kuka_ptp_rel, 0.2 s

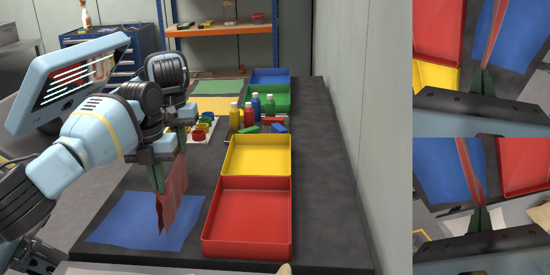R joints 160 38 -92 100 -65 101 -21, 495 -175 163, 6 -1 -100, 100 -7 6, 3. L joints 153 14 -83 85 110 -104 -20, 509 28 162, 5 0 -100, -100 7 -5, 3. Torso joints 224. Base. Camera 732 -951 618, -14 91 -39, 99 12 -8

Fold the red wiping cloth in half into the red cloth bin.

R: PTP_REL {A1 -0.03, A2 -2.25, A3 0.45, A4 -4.53, A5 -2.65, A6 -0.11, A7 -2.87}
R: GRIP(5.2)
L: PTP_REL {A1 0.49, A2 -0.56, A3 -0.02, A4 -3.90, A5 -2.71, A6 -0.25, A7 -3.21}
L: GRIP(5.6)
